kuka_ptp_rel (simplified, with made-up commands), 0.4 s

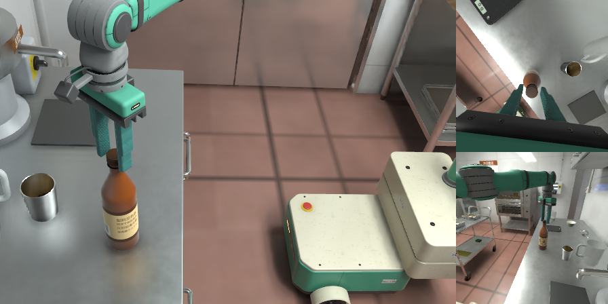R joints -16 96 -88 45 93 -96 -166, 681 477 251, -1 0 -100, 73 -68 0, 46. Camera 572 1149 911, -10 -72 -69, -99 6 8

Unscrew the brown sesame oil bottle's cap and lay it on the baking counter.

PTP_REL {A1 0.07, A2 0.70, A3 -1.69, A4 0.29, A5 1.46, A6 0.82, A7 40.00}
